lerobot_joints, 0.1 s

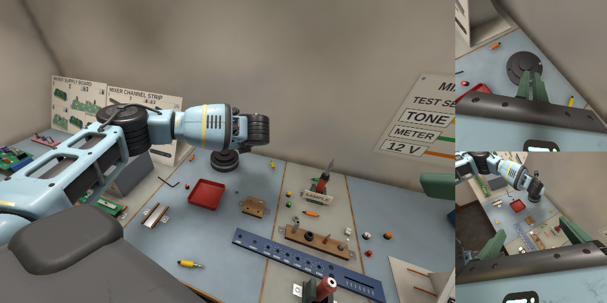R joints 109 37 -36 127 -86 88 11, 383 -76 446, 40 69 -61, 92 -29 27, 110. L joints 109 33 -96 87 44 -96 -76, 641 293 149, 46 55 -69, 76 -65 -1, 8. Torso joints 450. Base. Head 30 38. Camera 163 43 537, 68 39 -62, 50 -87 0
{"right_j1.pos": 108.7, "right_j2.pos": 36.9, "right_j3.pos": -35.6, "right_j4.pos": 126.9, "right_j5.pos": -86.3, "right_j6.pos": 88.2, "right_j7.pos": 11.0, "right_grip.pos": 100, "left_j1.pos": 109.3, "left_j2.pos": 33.0, "left_j3.pos": -95.9, "left_j4.pos": 87.4, "left_j5.pos": 44.2, "left_j6.pos": -95.6, "left_j7.pos": -75.5, "left_grip.pos": 8, "t1.pos": 449.7, "forward.pos": 0.0, "left.pos": 0.0, "turn_left.pos": 0.0, "pan.pos": 30.1, "tilt.pos": 38.0}

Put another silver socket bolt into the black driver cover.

{"right_j1.pos": 108.8, "right_j2.pos": 36.8, "right_j3.pos": -35.5, "right_j4.pos": 126.9, "right_j5.pos": -86.2, "right_j6.pos": 88.2, "right_j7.pos": 11.0, "right_grip.pos": 100, "left_j1.pos": 108.6, "left_j2.pos": 31.1, "left_j3.pos": -97.4, "left_j4.pos": 76.0, "left_j5.pos": 44.2, "left_j6.pos": -91.4, "left_j7.pos": -76.7, "left_grip.pos": 0, "t1.pos": 449.2, "forward.pos": 0.0, "left.pos": 0.1, "turn_left.pos": 0.0, "pan.pos": 29.9, "tilt.pos": 38.0}
